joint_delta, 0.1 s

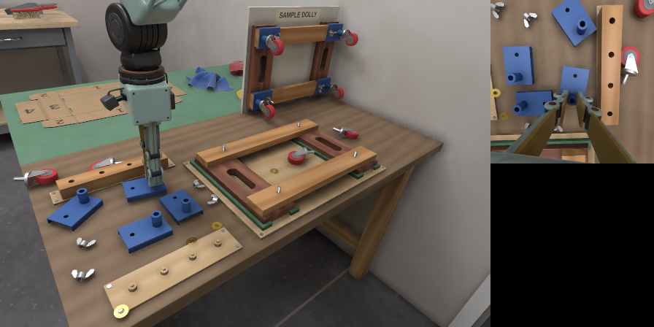R joints -11 61 73 0 46 111, 970 188 849, 0 0 -100, 99 -17 0, 21. Torso joints 180. Base. Camera 358 417 1297, 64 -55 -54, -62 -78 7

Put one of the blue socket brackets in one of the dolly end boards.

R501473500500527469489 B500500500
